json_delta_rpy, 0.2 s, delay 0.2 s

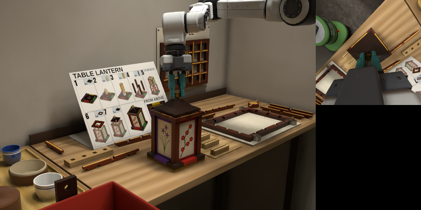R 608 312 234, -18 17 -97, 69 72 0, 21. Base. Camera 10 1236 511, 57 -78 -28, -81 -59 0

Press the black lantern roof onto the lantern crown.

{"arm": {"position": {"x": -0.2, "y": -0.4, "z": -4.0}, "grip": 0.00}}
